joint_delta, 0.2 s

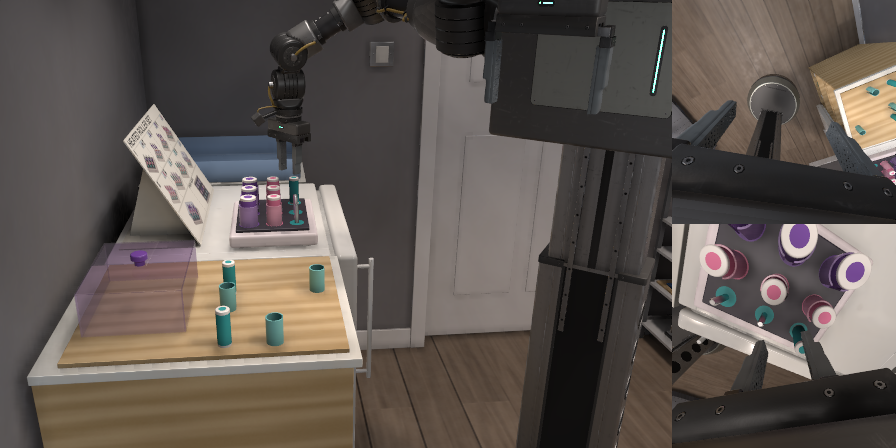R joints 78 130 -115 88 -56 8 62, -43 -741 153, 0 -1 -100, -21 -98 1, 42. L joints 145 -5 -125 97 -42 50 -163, 456 -6 480, 0 0 -100, 0 -100 0, 110. Torso joints 893. Base. Camera 1235 196 622, -79 -49 -37, -53 85 0

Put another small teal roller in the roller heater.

R502468532573477457593500 L500499500499500500500500 B500500500
